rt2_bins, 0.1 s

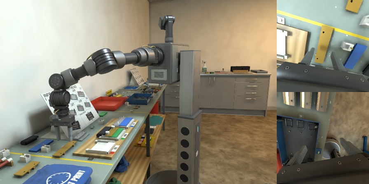R 411 -443 148, 0 0 -100, -75 -66 0, 110. L 277 776 64, 0 0 -100, 93 36 0, 55. Base. Camera -527 1340 461, 53 -83 -18, -85 -53 -2

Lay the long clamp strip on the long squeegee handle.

0 128 128 128 128 128 128 0 127 129 118 128 128 128 127 128 128 128
